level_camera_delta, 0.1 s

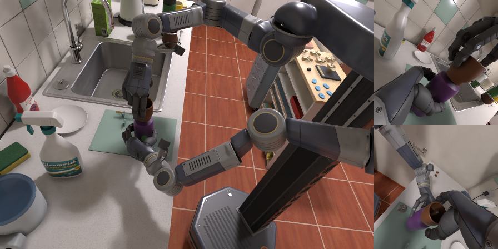R -63 523 533, 1 100 1, -11 1 -99, 69, tips 15 5 124, 24 88 125, 6 89 125, -10 40 66, -21 40 59. L -61 627 529, 8 24 97, 100 -1 -8, 58, tips 15 -10 124, 24 -83 125, 6 -83 125, -10 -43 56, -22 -42 51. Base. Camera 720, 11 73 67, 99 -14 0

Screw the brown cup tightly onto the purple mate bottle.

R500500500500450500501t501499500i500500500m500499500r500500500l500500500 L500500500500500500485t501468494i498516498m500516496r500500500l501500500
